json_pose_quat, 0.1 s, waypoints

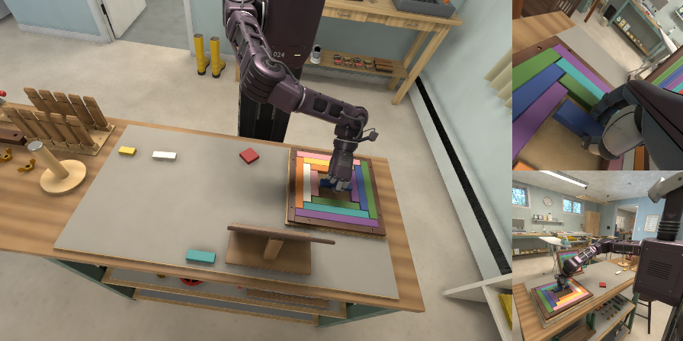R 520 114 61, 0 2 -100, 97 -24 0, 19, tips 13 22 104, 20 53 106, 5 54 105, -9 35 48, -18 34 43. Base. Camera 890 -224 665, -58 13 -81, 10 99 9
{"arm": {"position": [0.520, 0.114, 0.061], "rotation": [0.006, -0.788, -0.615, -0.006], "gripper": 0.019, "thumb": [0.013, 0.022, 0.104], "index": [0.020, 0.053, 0.106], "middle": [0.005, 0.054, 0.105], "ring": [-0.009, 0.035, 0.048], "little": [-0.018, 0.034, 0.043]}, "base": [0.000, 0.000, 0.000]}

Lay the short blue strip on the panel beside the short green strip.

{"arm": {"position": [0.518, 0.114, 0.056], "rotation": [0.006, -0.788, -0.616, -0.006], "gripper": 0.004, "thumb": [0.015, 0.041, 0.099], "index": [0.019, 0.044, 0.103], "middle": [0.004, 0.046, 0.102], "ring": [-0.009, 0.035, 0.047], "little": [-0.017, 0.034, 0.043]}}
